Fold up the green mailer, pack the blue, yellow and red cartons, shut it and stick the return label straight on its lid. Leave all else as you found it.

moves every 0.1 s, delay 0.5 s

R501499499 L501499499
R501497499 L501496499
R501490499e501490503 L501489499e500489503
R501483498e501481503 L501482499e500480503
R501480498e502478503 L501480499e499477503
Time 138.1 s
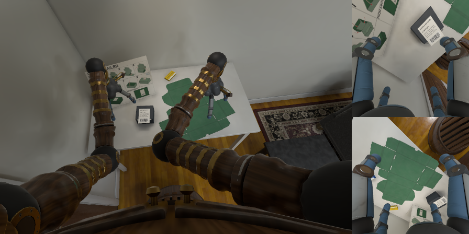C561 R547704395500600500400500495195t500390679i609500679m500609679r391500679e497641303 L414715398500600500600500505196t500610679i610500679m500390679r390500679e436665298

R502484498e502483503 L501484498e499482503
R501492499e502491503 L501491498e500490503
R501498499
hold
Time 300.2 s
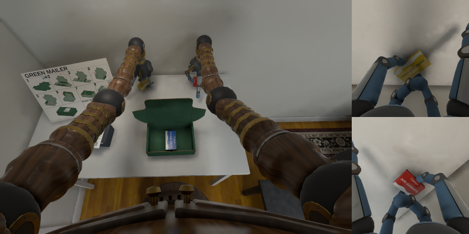C561 R540722446500600500507500600107t500348651i536500681m500475613r465500680e545632342 L453722441500600500432500427106t500651652i533501681m500525613r468499680e444630338

R500477498e502469507 L500477498e502468507
R500477498e502469507 L499477498e502468508
R500477498e502469507 L500477497e502468507
R500475498e502470507 L500475497e501469507
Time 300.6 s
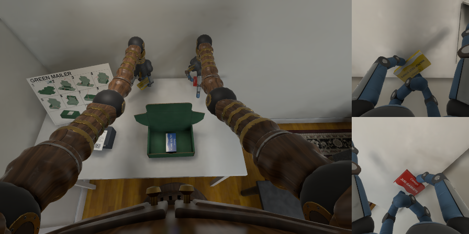C561 R540720446500600500507500600107t500348651i536500681m500475613r465500680e545632342 L453720442500600500432500427106t500651652i533501681m500525613r468499680e444631338

R500477498e502470507 L500477498e502468507
R500478498e502470507 L500477498e502469508
R500477498e502470507 L500477497e502469507
R501476498e502470507 L500477497e502469507
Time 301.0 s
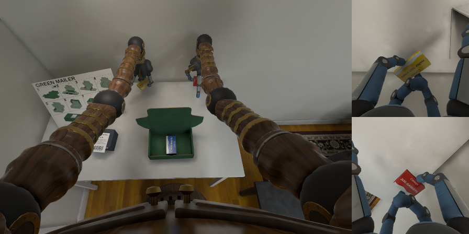C561 R540720446500600500507500600107t500348651i536500681m500475613r465500680e545632341 L453720441500600500432500427106t500651652i533501681m500525613r468499680e444631338

R501477497e502470507 L500477498e502468508
R500478497e502470508 L500477498e502468508
R500477498e502469508 L500476497e501469508
R500477498e502469508 L500477497e502469507
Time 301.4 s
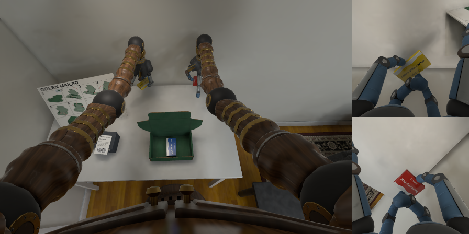C561 R540720446500600500507500600107t500348651i536500681m500475613r465500680e544632341 L453720441500600500432500427106t500651652i533501681m500525613r468499680e444631338

R500477498e502469508 L500478498e502468508
R500478498e502470508 L500478498e502468508
R500479498e503470508 L500478497e502469508
R500479497e503470508 L500478497e502468508
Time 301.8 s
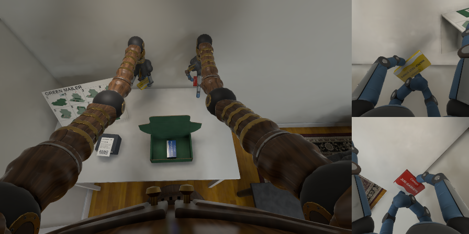C561 R540720446500600500507500600107t500348651i536500681m500475613r465500680e544632341 L453720441500600500432500427106t500651652i533501681m500525613r468499680e444631337

R501481497e503468508 L500481497e502466509
R500485497e503469509 L500485497e503467510
R500490498e503477509 L500490497e503476509
R500494498
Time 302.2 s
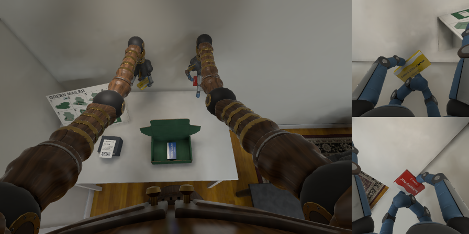C561 R540720446500600500507500600107t500348651i536500681m500475613r465500680e545632341 L453720441500600500432500427106t500651652i533501681m500525613r468499680e444631337

L500497498
hold
hold
hold
